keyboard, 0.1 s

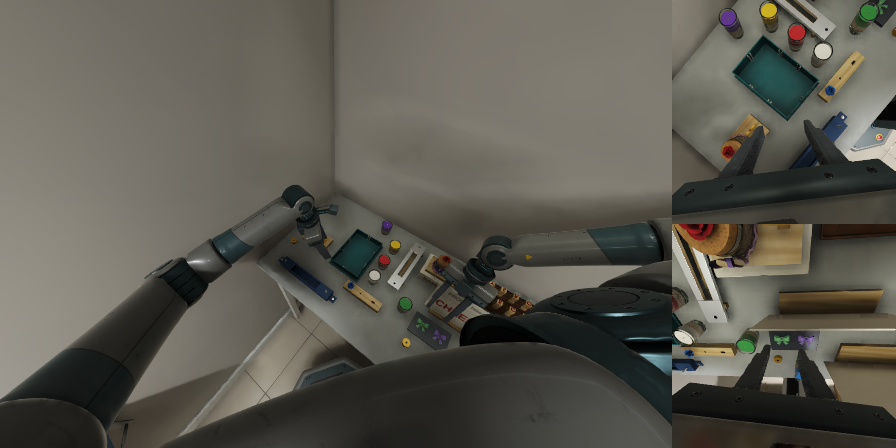R 320 717 210, -31 91 -27, 67 0 -74, 50. L -41 696 432, 24 97 4, 18 0 -98, 73. Base. Camera 816, 0 79 61, 100 0 0

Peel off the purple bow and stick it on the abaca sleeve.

R> d3 f9 s8 q2 L> a3 r1 w9 e4 j1
